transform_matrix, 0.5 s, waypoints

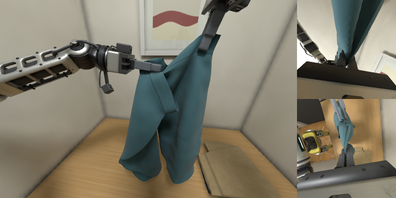R 423 -77 570, 0 25 -97, 100 0 0, 3. L 431 36 514, 13 -98 -16, 99 13 -1, 7. Base. Head 9 23. Camera 132 14 543, 91 14 -39, 15 -99 0
right matrix: 0.000 1.000 0.003 0.423 0.968 -0.001 0.250 -0.077 0.250 0.003 -0.968 0.570; gripper: 0.003
left matrix: -0.026 0.992 0.127 0.431 0.158 0.129 -0.979 0.036 -0.987 -0.005 -0.160 0.514; gripper: 0.007
base: 0.000 0.000 0.000
head: 0.151 0.402

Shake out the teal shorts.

right matrix: 0.000 1.000 0.006 0.423 0.966 -0.002 0.258 -0.079 0.258 0.006 -0.966 0.572; gripper: 0.000
left matrix: -0.028 0.992 0.126 0.431 0.175 0.129 -0.976 0.035 -0.984 -0.006 -0.178 0.510; gripper: 0.040
